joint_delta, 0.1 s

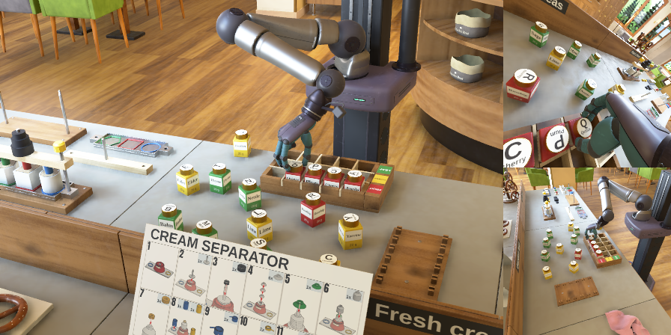R joints 48 78 77 131 59 -92 -57, 440 18 88, 0 0 -100, 80 -61 0, 38, tips 15 18 125, 24 71 126, 7 71 126, -10 43 56, -22 42 51. Torso joints 672. Base. Camera 1737 701 881, -74 -47 -48, -51 86 -5

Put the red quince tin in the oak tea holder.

R504484528499529493489523t500491500i500513500m500513500r500499503l500499503 B500500500
